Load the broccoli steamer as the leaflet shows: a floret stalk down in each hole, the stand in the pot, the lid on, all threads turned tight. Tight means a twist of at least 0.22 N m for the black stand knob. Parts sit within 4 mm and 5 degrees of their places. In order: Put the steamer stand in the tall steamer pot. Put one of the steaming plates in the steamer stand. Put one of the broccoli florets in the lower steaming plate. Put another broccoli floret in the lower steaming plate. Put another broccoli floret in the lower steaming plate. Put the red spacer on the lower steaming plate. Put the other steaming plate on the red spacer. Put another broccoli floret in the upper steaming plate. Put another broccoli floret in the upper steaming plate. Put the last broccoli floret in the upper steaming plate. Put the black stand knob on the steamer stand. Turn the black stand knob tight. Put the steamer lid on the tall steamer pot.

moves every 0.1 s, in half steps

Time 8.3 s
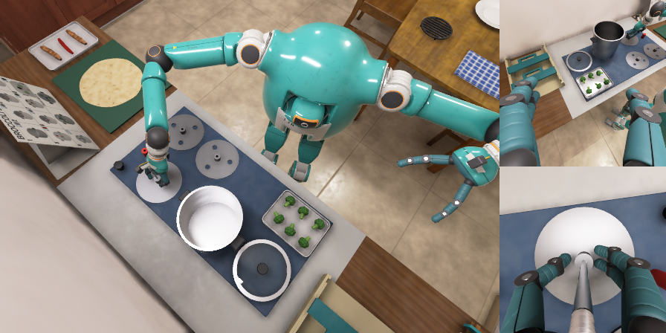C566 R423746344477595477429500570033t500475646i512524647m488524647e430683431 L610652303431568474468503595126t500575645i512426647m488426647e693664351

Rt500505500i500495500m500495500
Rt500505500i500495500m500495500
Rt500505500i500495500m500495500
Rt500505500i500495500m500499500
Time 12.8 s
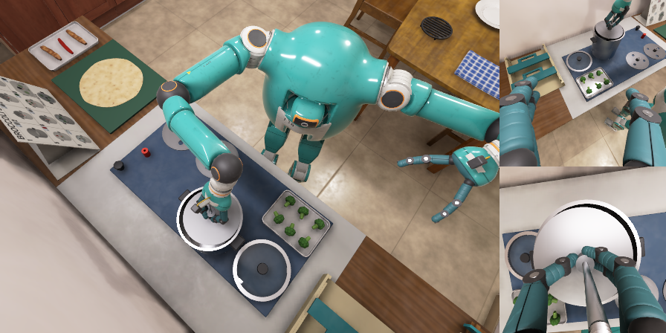C566 R480701299477594476429500570011t500485645i512507645m488520647e453661373 L610652303431568474468503595126t500575645i512426647m488426647e693664351

hold
R496502500502500500500
R494510500506500500500
R492530499506500502500
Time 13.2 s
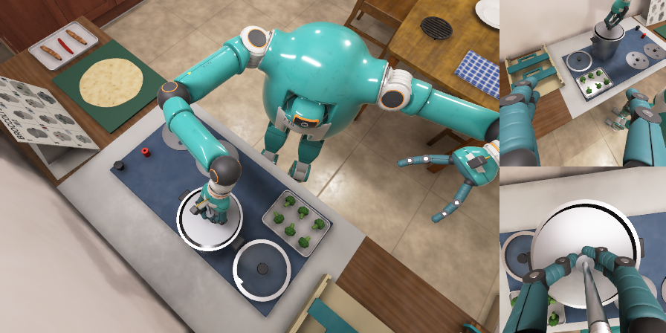C566 R479702299476595479429498570011t500485645i512507645m488520647e453661373 L610652303431568474468503595126t500575645i512426647m488426647e693664351

R494552498506500502500i500490495m500476489
R496576498
R500588500
R500594500
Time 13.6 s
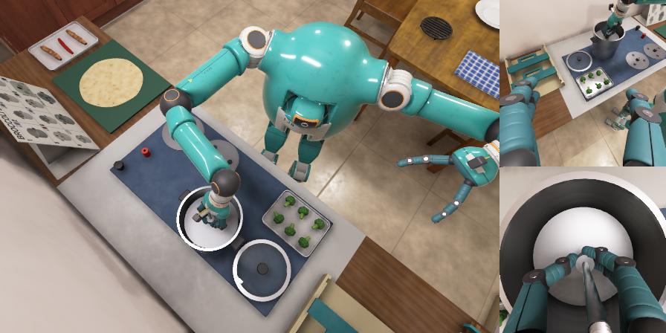C566 R478720298476595481429496570011t500485645i512507645m488519647e453668373 L610652303431568474468503595126t500575645i512426647m488426647e693664351

R500592500
R500592500
R502586500
R500570500
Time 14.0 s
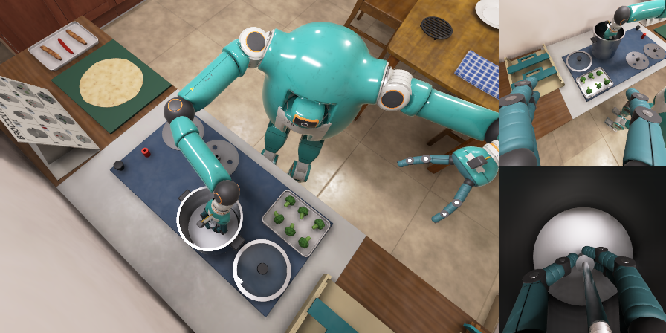C566 R478739298476595481429496570011t500485645i512507645m488519647e454678373 L610652303431568474468503595126t500575645i512426647m488426647e693664351

R500550500
R500530502i500491496
R500516502
R502506500
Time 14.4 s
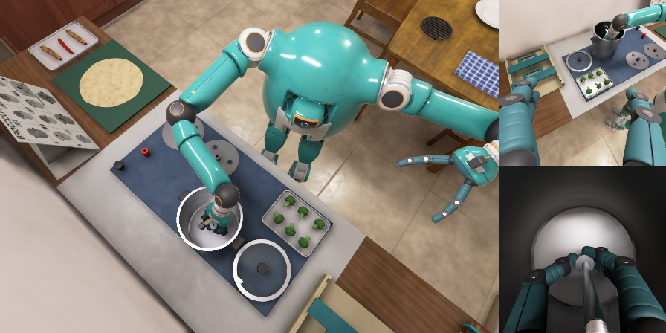C566 R478745298476595481429496570011t500485645i512507645m488520646e454682374 L610652303431568474468503595126t500575645i512426647m488426647e693664351

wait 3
R500502500t500511495i500495498m500487495
Rt500499500i500499500m500499500
Rt500498500i500502500m500501500
Rt500498500i500503500m500502500
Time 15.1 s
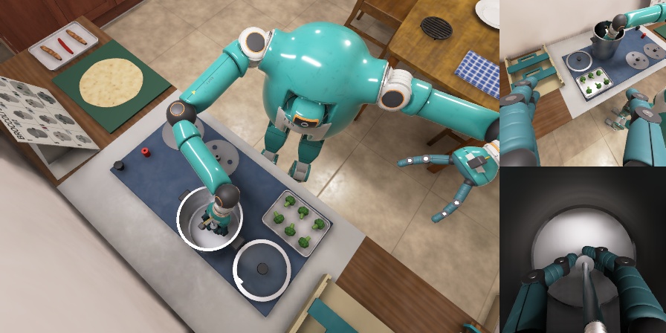C566 R478745298476595481429496570014t500483645i512507645m488521647e454682373 L610652303431568474468503595126t500575645i512426647m488426647e693664351

Rt500497500i500504500m500503500
Rt500492500i500514501m500507500
Rt500488501i500520501m500512500
Ri500520501m500508500
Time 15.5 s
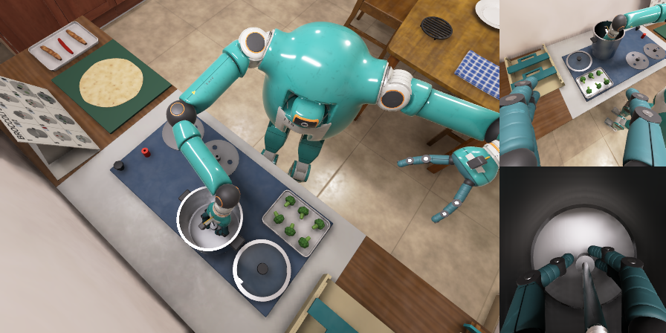C566 R478746298475595481429496570031t500476645i512519646m488528647e454683374 L610652303431568474468503595126t500575645i512426647m488426647e693664351

Rt500494500i500511500m500502500
Ri500503500m500498500
R500488500
R500468500
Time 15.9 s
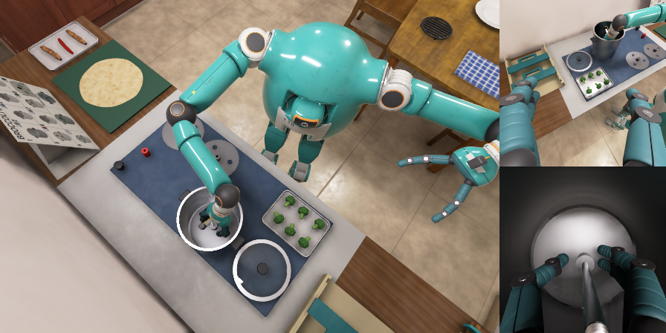C566 R478745298476595481429496570042t500470645i512529646m488530647e454682374 L610652303431568474468503595126t500575645i512426647m488426647e693664351

R500440500m500499500
R498412500
R500394500
R502386502
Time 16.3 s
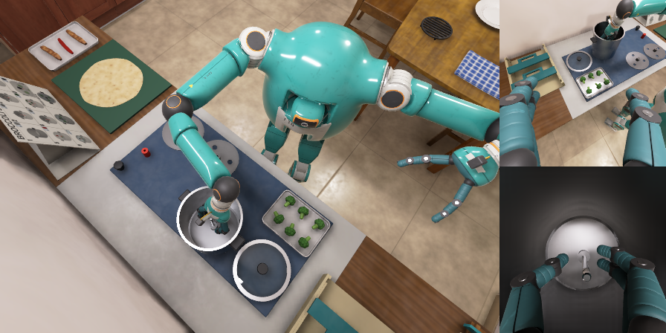C566 R478731298476595480429496570042t500470645i512529646m488529647e453673373 L610652303431568474468503595126t500575645i512426647m488426647e693664351

R502388504
R502390506
R499406508
R500432506
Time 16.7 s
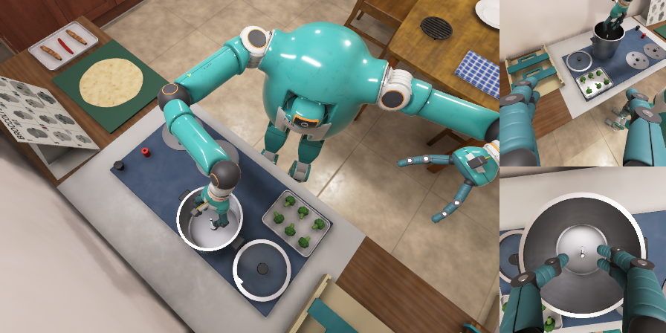C566 R478705300476595480429496570042t500470645i512529646m488529647e453662373 L610652303431568474468503595126t500575645i512426647m488426647e693664351

R500460504
R500482500
hold
hold
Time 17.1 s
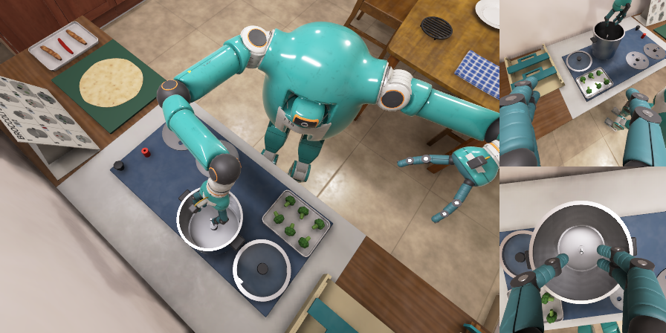C566 R478699300476595481429496570042t500470645i512529646m488529647e453659373 L610652303431568474468503595126t500575645i512426647m488426647e693664351

hold
R500502522500502498500t500502500i500499500m500498500
R500504548502506494500t500505499i500496499m500495499e472492530
R498506578505510490500t500501500i500499500m500498500e456484551
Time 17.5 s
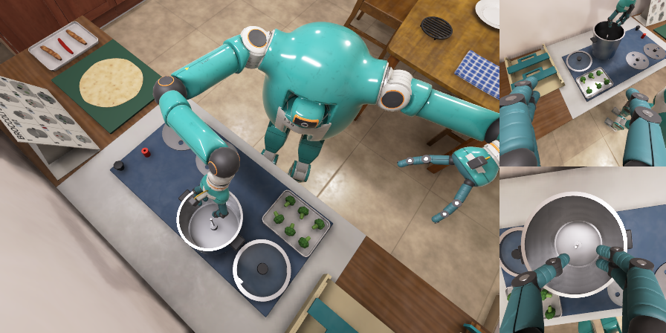C566 R478700307478596482431497572037t500473645i512527646m488527646e450659376 L610652303431568474468503595126t500575645i512426647m488426647e693664351

R500508602505512488500m500501500
R502508614505512488500
R501510616507514486500m500501500
R502518614509514487500
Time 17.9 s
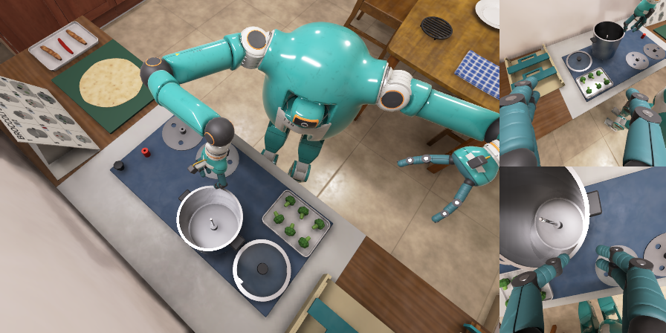C566 R479702331485598487438501579039t500472645i512527646m488528647e440658391 L610652303431568474468503595126t500575645i512426647m488426647e693664351

R502530610509514487500
R501550600509516487500
R501568590509516487500
R500580584509514489500
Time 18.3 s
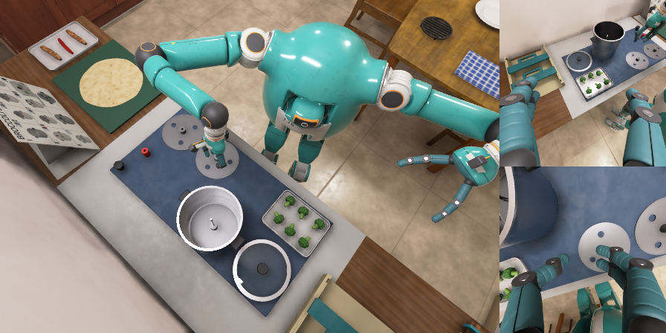C566 R479714352493600494448501585039t500472645i512527646m488528647e433660408 L610652303431568474468503595126t500575645i512426647m488426647e693664351

R500582580509514489500
R501578574507512490500
R501572562507510490500
R501562540504506494500
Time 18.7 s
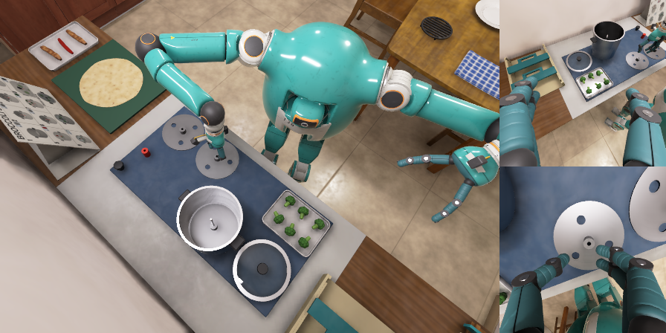C566 R480730367499600500455500589039t500472645i512527646m488528647e430663421 L610652303431568474468503595126t500575645i512426647m488426647e693664351

R499550518502504498500
R500534504
R500520500
R500510500
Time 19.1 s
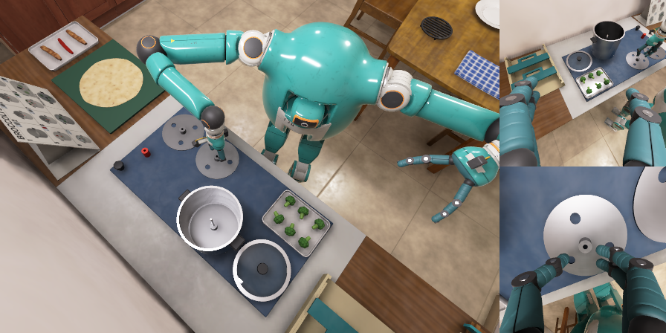C566 R480737369500600500456500590039t500472645i512527646m488528647e429666423 L610652303431568474468503595126t500575645i512426647m488426647e693664351

R500504500
hold
hold
R498506500
R494516500
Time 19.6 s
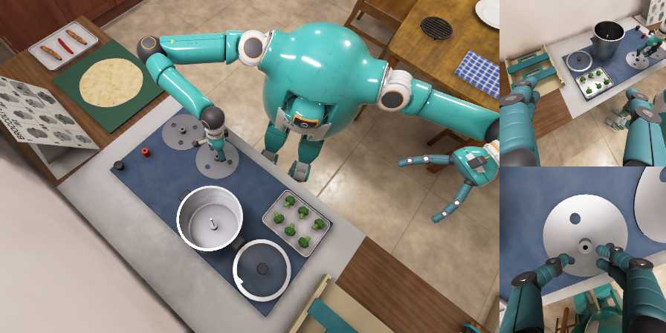C566 R479737369500600500456500590039t500472645i512527646m488528647e429667423 L610652303431568474468503595126t500575645i512426647m488426647e693664351

R492530501
R492538501
R496538502
R498532500
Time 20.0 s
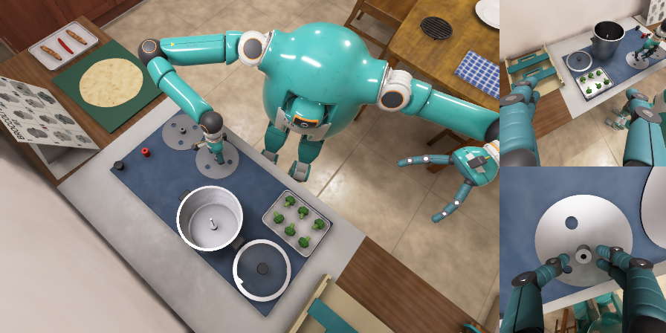C566 R478744369500600500456500590039t500472645i512527646m488528647e429670423 L610652303431568474468503595126t500575645i512426647m488426647e693664351

R498524500
R500514500
hold
hold
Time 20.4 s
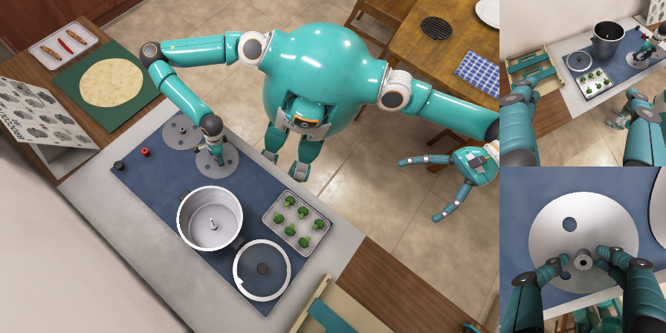C566 R478748369500600500456500590039t500472645i512527646m488528647e429672423 L610652303431568474468503595126t500575645i512426647m488426647e693664351

hold
Rt500504500i500496500m500495500
hold
Rt500504500i500496500m500495500
Rt500504500i500496500m500495500
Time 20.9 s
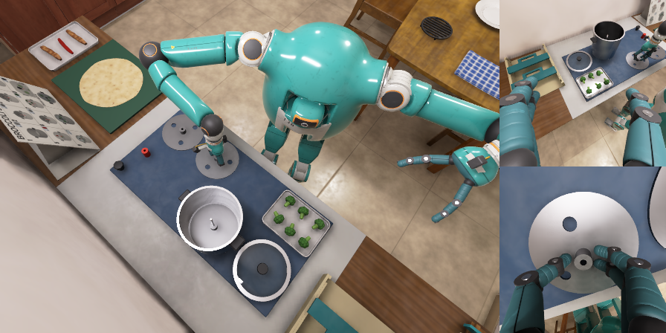C566 R478748369500600500456500590031t500475645i512524646m488524647e429672423 L610652303431568474468503595126t500575645i512426647m488426647e693664351

Rt500504500i500496500m500495500
Rt500504500i500496500m500495500
Rt500504500i500496500m500495500
Rt500504500i500496500m500495500
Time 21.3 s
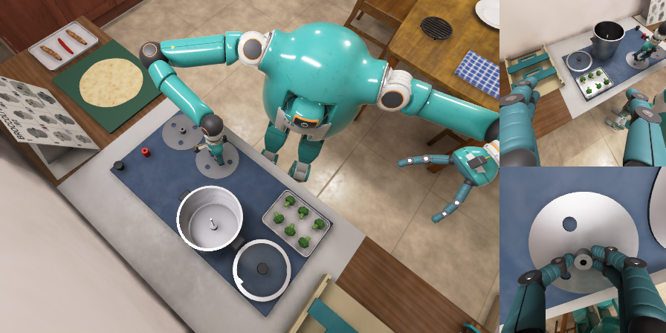C566 R478748369500600500456500590022t500480645i512519646m488518647e429672423 L610652303431568474468503595126t500575645i512426647m488426647e693664351

Rt500504500i500496500m500499500
Rt500499500i500496500m500500499
Ri500496500
Ri500496500
Rt500505499i500497499m500496499
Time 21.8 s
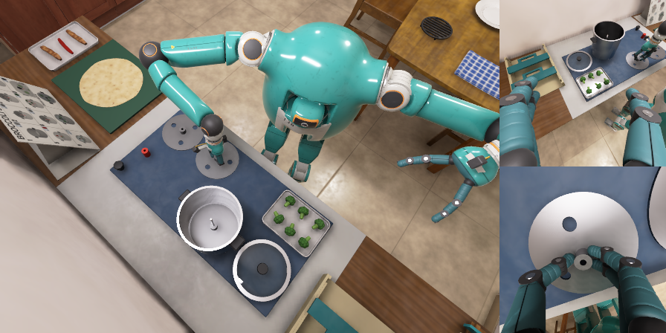C566 R478748369500600500456500590020t500480645i512515647m488518646e429672423 L610652303431568474468503595126t500575645i512426647m488426647e693664351

Rt500515495i500491496m500489497
Rt500522491i500485493m500483494
Rt500518493i500487495m500486495
Rt500516493i500488495
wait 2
R500488500 L492520501500498498500t500492500i500509500m500509500
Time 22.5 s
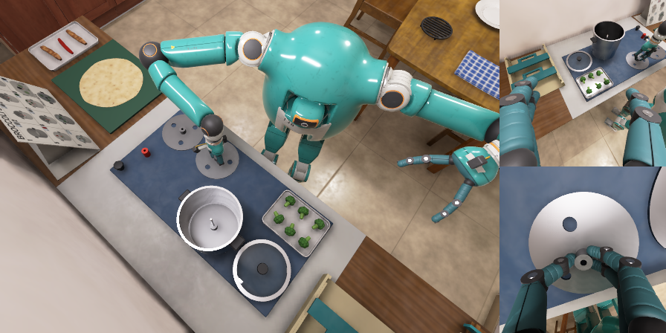C566 R478748369500600500456500590015t500483645i512514646m488517646e429672423 L610652303431568474468503595126t500575646i512426647m488426647e693664351

R500470500 L482544501502496494500t500488500i500512500m500512500
R500444496500494500500 L472572502505494488500t500489500i500511500m500511500
R499420490500488500500 L464594503505492486500t500491500i500511500m500511500
R499402484500480500500t500518492i500487495m500485494 L460606505505492484500t500493500i500511500m500511500
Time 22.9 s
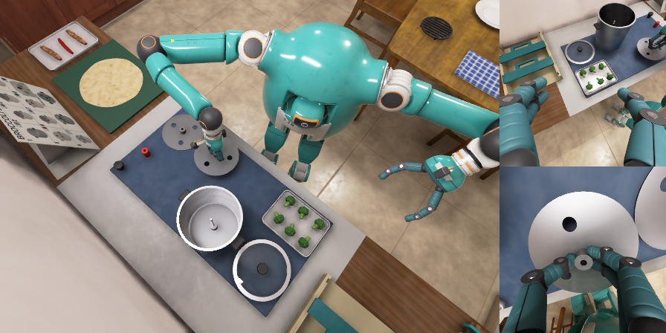C566 R478735368500600500451500587015t500483645i512514646m488517646e429667423 L603670304438574473463503593102t500561646i512442647m488442647e693666352

R500392478500474500500t500521491i500485494m500483494 L458608505505492484500t500494500i500511500m500511500
R501394466500470500500t500523489i500483493m500481492e506460478 L458606503503492484500t500494500i500511500m500511500
R499400456500470500500 L460604503503492484500t500494500i500511500m500511500
R500406446500470500500t500522489 L462606503505490484500t500493500i500511500m500511500e472546446
